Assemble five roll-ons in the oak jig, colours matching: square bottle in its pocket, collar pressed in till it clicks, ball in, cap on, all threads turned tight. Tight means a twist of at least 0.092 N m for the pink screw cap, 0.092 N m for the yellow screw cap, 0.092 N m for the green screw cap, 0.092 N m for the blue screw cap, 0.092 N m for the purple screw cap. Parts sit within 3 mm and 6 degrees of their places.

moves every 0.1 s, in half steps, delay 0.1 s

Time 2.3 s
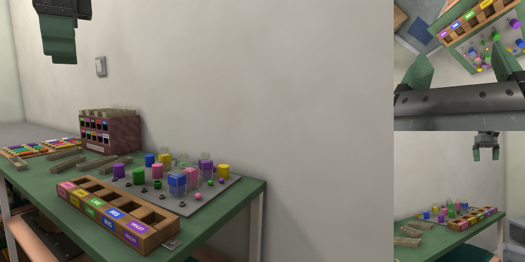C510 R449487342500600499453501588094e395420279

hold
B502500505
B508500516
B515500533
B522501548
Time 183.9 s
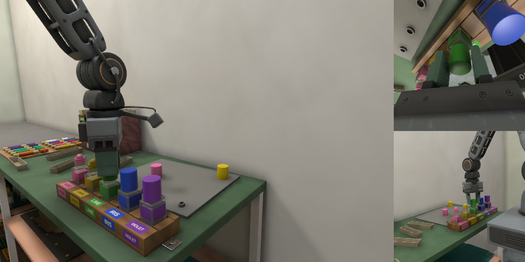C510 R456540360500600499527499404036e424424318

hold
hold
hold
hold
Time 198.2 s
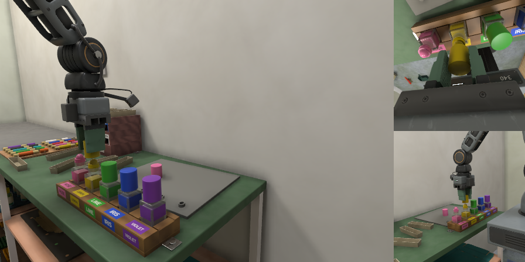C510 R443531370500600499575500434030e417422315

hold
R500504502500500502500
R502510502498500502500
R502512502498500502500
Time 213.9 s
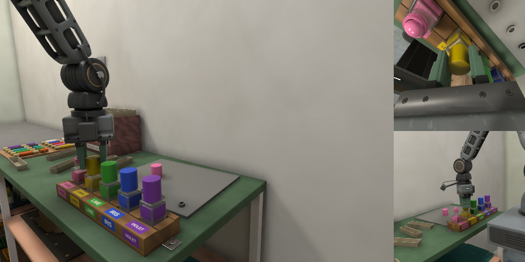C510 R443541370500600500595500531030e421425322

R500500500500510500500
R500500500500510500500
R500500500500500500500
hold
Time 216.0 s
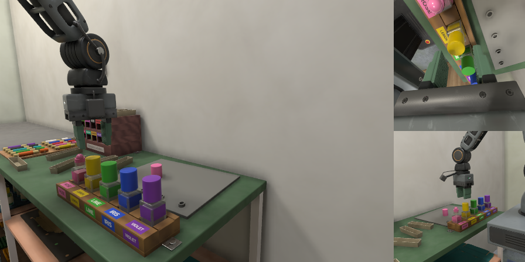C510 R446528373500600500565500576042e418422315

R556520558498408500500
R554528555500408500500
R553530553500408500500
R553534553500408500500
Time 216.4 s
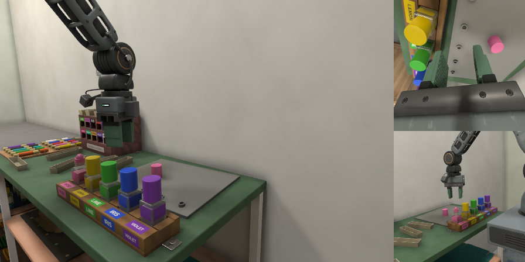C510 R458533385500600499501501600042e426429329

R551536553502408500500
R551536551502408500500
R546534546500408500500
R539534540500408498500
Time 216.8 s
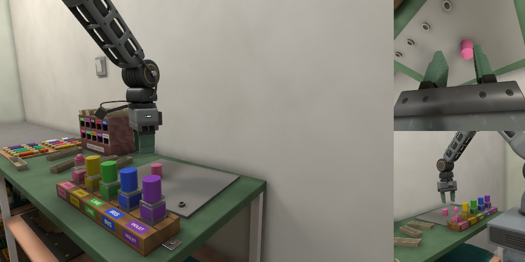C510 R469541396499600499436500577042e435438340

R527528528502418498500
R513522515502434500500
R505512505500462500500
hold
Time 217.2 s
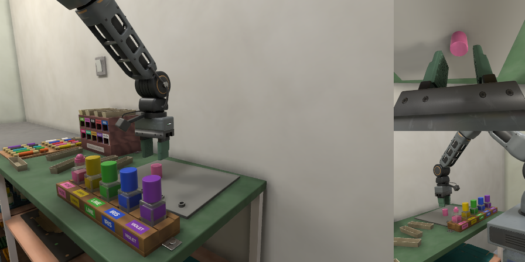C510 R473546400499600499408500539042e438443344

hold
hold
hold
R500518500
R500536500
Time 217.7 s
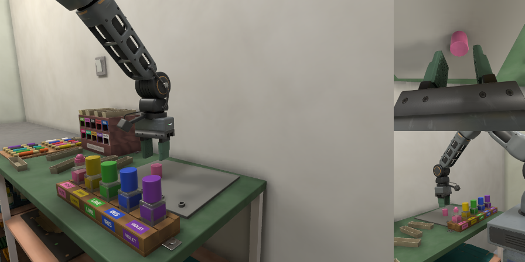C510 R473546400500600499408500538042e438443345

R500544500
R500542500
R500530500
R500516500
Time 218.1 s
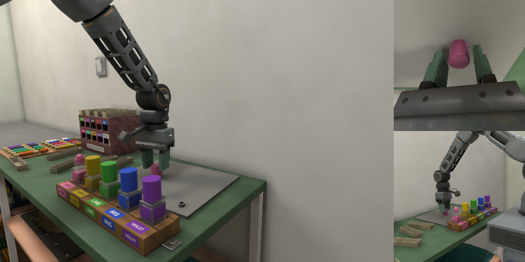C510 R472555400500600499408500538042e440448348

hold
hold
R500500500500500500484
hold
hold
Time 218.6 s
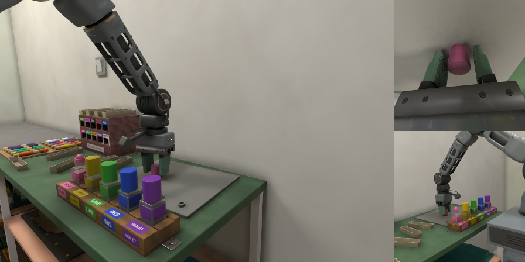C510 R472556400500600499408500538042e440448348

hold
hold
hold
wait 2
R500484500502488500500
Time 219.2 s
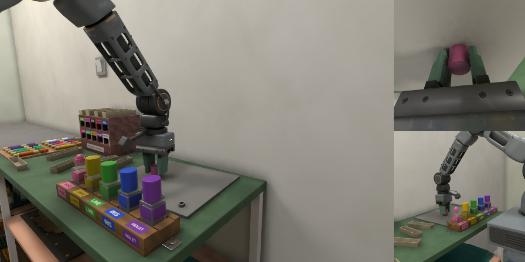C510 R472556400500600499408500538030e440448348

R498468498502470500500
R485454491500442500500
R470450486498416500500
R455456479500404498500
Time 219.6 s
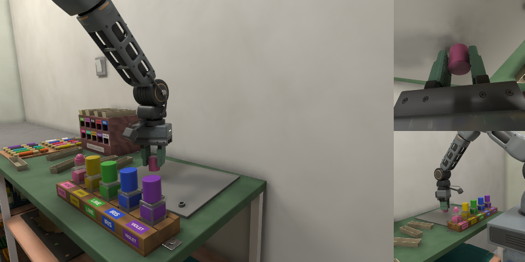C510 R469547399500600500400500498030e437442344

R446466475500400500500
R440470472500400500500
R440472474500402500500
R440474472500402500500
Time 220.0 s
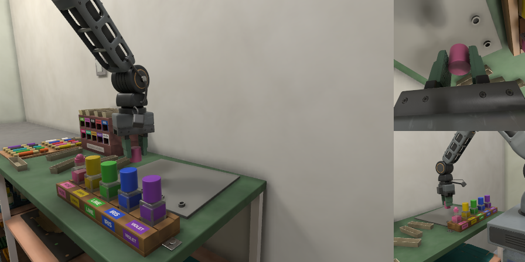C510 R457540393500600500429500430030e428433337

R440474472498402500500
R442474472498402500500
R442474472500402502500
R440474472500400502500
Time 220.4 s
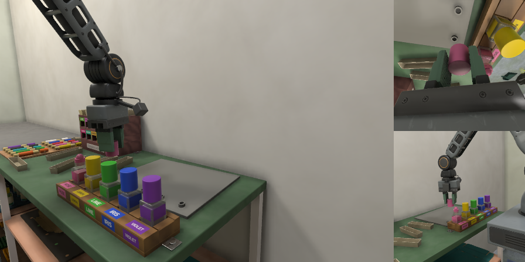C510 R444535387500600500496500400030e421427328

R442476472500402500500
R448480476500402500500
R455488479498404500500
R470500486498414500500
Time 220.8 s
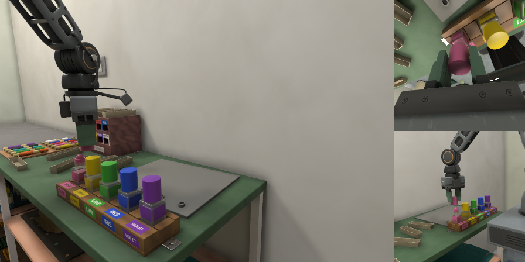C510 R432530381501600500565499424030e415423321

R485508493500430502500
R494506499500460502500
hold
R500500500500498500500
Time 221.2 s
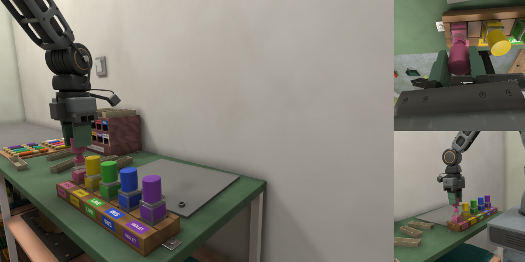C510 R430531380500600499586500449030e415423321

hold
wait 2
R500506500
R500510500498500502500
R500512500
